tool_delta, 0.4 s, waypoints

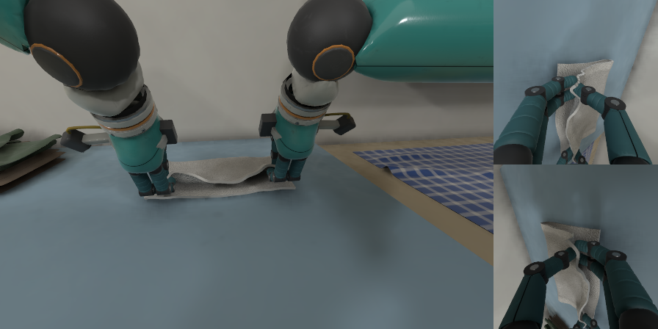R 55 162 376, -8 79 61, 11 61 -78, 0, tips 0 -6 144, 12 6 146, -12 7 146. L -138 166 341, -7 79 61, -12 -61 78, 0, tips 0 4 144, 12 -6 146, -12 -6 145. Base. Head -8 23. Camera 981, 0 39 92, 100 0 0

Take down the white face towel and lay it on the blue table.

R500500499500500500524t500485501i500514501m500514501 L500500500500500500525t500518502i500486501m500486501 B500501500
